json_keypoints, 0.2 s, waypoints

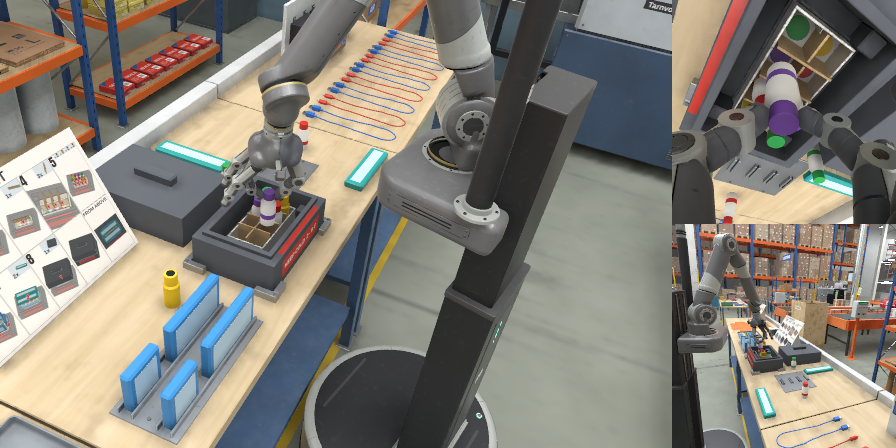R 371 249 180, 15 -10 -98, 73 68 4, 20, tips 0 -23 175, 30 94 176, 0 20 177, -30 95 176. Base. Camera -308 1117 965, 39 -69 -61, -81 -57 12
{"arm": {"points": [352.5, 260.6, 297.6, 355.9, 234.9, 178.7, 385.2, 262.5, 180.4], "thumb": [0.0, -23.3, 175.1], "index": [30.3, 94.5, 176.1], "middle": [0.0, 20.3, 177.4], "ring": [-30.3, 95.0, 175.6]}, "base": [0.0, 0.0, 0.000]}

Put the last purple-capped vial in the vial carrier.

{"arm": {"points": [351.8, 261.4, 292.5, 360.6, 240.8, 173.9, 379.1, 258.3, 175.0], "thumb": [0.0, -14.8, 172.3], "index": [30.3, 94.6, 176.0], "middle": [0.0, 7.4, 173.1], "ring": [-30.3, 95.1, 175.5]}}
